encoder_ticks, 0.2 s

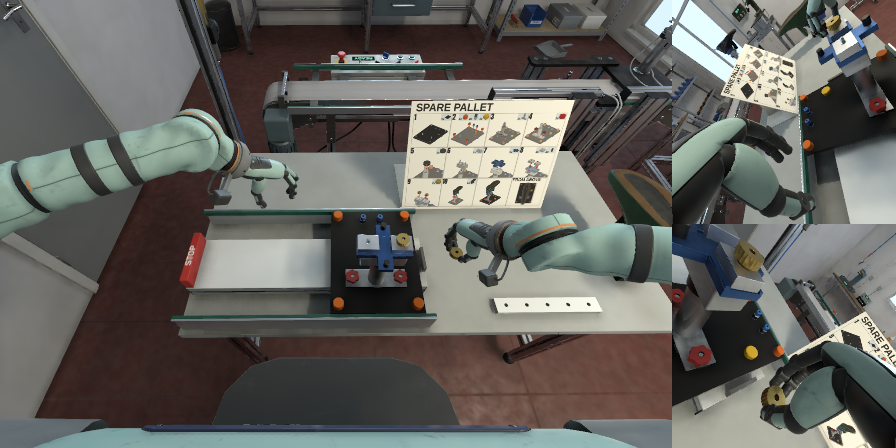R joints 46 80 -78 128 39 -49 78, 374 -247 185, 1 0 -100, 92 39 1, 17, tips 13 23 105, 21 52 105, 6 52 105. L joints 57 56 -62 105 92 -58 13, 462 120 250, 0 0 -100, -50 87 0, 46, tips 13 -10 105, 20 -68 106, 5 -69 105. Torso joints 378. Base. Head 0 54. Camera 75 -1 718, 57 0 -82, 0 -100 0
2576,2954,1162,3507,2496,1495,2930,17,13,23,105,21,52,105,6,52,105,2691,2688,1348,3244,3095,1391,2192,46,13,-10,105,20,-68,106,5,-69,105,378,0,0,2048,2049,2666

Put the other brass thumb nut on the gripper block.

2684,2971,1139,3545,2637,1517,2788,2,14,37,101,19,46,103,5,44,102,2691,2688,1348,3243,3094,1391,2190,46,13,-10,105,20,-69,106,5,-69,105,378,0,0,2048,2049,2666
